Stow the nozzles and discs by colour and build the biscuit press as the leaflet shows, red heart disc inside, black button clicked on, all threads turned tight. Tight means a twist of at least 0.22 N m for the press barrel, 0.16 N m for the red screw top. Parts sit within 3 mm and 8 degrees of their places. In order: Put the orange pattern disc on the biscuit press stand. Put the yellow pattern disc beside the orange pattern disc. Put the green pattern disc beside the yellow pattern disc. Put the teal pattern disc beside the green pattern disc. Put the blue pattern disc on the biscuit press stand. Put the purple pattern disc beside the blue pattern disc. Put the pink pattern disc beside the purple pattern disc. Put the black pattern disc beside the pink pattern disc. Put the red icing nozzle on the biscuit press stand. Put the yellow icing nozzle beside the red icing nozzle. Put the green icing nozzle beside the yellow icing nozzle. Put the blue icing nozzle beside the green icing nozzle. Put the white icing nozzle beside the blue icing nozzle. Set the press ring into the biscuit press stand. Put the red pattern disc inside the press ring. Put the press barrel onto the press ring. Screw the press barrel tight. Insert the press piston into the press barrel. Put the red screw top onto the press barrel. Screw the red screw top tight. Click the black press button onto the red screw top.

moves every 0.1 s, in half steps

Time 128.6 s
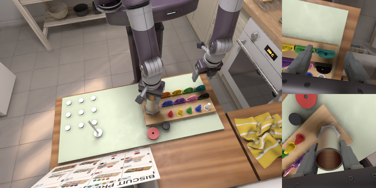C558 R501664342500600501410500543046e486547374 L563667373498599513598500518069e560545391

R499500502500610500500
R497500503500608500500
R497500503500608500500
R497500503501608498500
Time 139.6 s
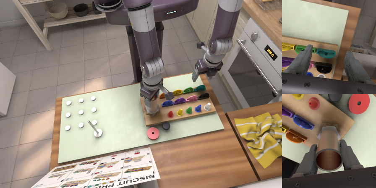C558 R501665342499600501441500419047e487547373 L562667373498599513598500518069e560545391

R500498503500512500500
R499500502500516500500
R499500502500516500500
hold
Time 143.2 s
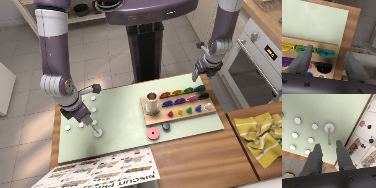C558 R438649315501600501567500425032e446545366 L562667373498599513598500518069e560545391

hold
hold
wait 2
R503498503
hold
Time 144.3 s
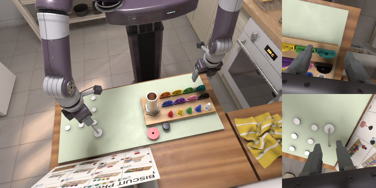C558 R438652315500600500566500425032e446547365 L562667373498599513598500518069e560545391

R502548501
R502540501
R500524503497502500468
R500510503
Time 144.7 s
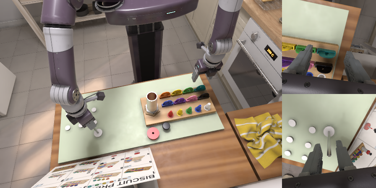C558 R438660314500600500566500425024e446553363 L562667373498599513598500518069e560545391

R502502504500500500500
hold
R500496503
R502480504
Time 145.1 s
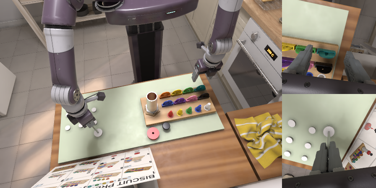C558 R438661315500600500566500425007e446553363 L562667373498599513598500518069e560545391

R509458505
R530430515
R552412526
R575414535
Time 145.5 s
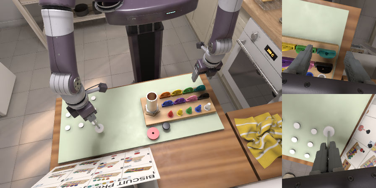C558 R444648317500600499566500425007e450541367 L562667373498599513598500518069e560545391

R591424541
R598432545
R601434545
R603438546
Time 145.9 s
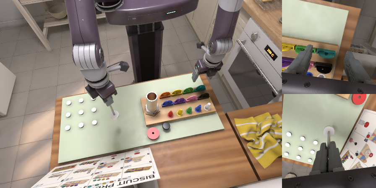C558 R461634325500600499566500425007e462527377 L562667373498599513598500518069e560545391

R603442549
R606446549
R606450549
R604458547
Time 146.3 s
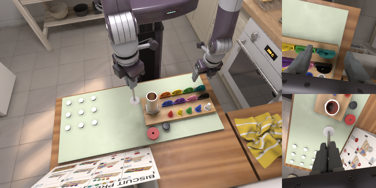C558 R484622334499600500566500425007e472519387 L562667373498599513598500518069e560545391

R597472544
R563500531
R530524515
R508522507
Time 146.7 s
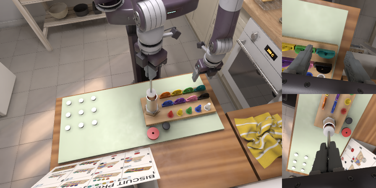C558 R501621342499600500566500425007e479519390 L563667373498599513598500518069e560545391

hold
R500498503
hold
R500498503
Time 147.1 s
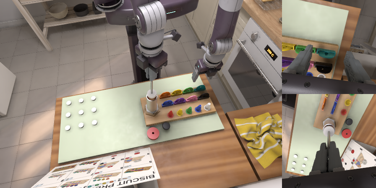C558 R501622342500600500566500425007e479519390 L562667373498599513598500518069e560545391

R499502502
R500506500500498500500
R500506500
R499506502
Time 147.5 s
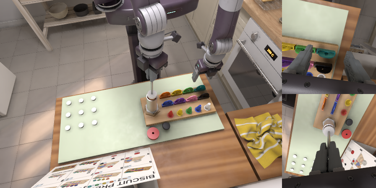C558 R502623341500600500567500425007e479520389 L562667373498599513598500518069e560545391

R497506503
R499508504
R500508503
R499508502
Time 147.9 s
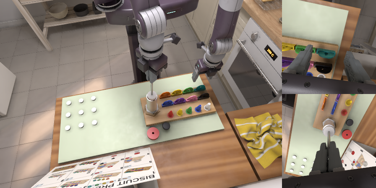C558 R501625342500600500567500425007e480521388 L562667373498599513598500518069e560545391

R499506502
R499506502
hold
hold
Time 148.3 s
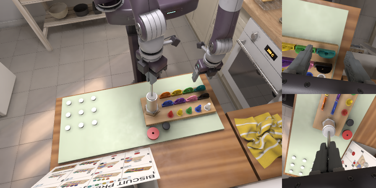C558 R501627341500600500567500425007e480522388 L562667373498599513598500518069e560545391

hold
hold
hold
R497498503
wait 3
R499508502
